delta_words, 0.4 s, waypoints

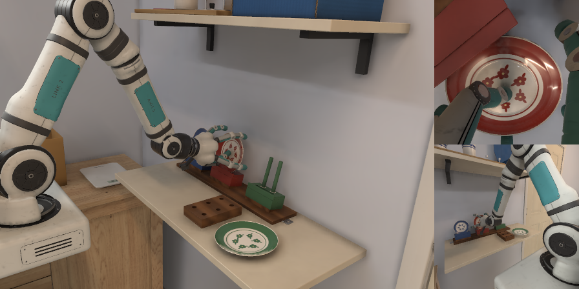R 54 416 1176, 73 28 62, 22 -96 17, 94, tips 0 -3 143, 85 -27 146, 49 67 147, -46 64 147, -81 -26 147. Base. Camera 534, 1 32 95, 100 -4 0

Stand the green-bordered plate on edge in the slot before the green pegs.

R left 21 up 5 near 17 open 10t500501499i504498498m505507498r496505500l491498498
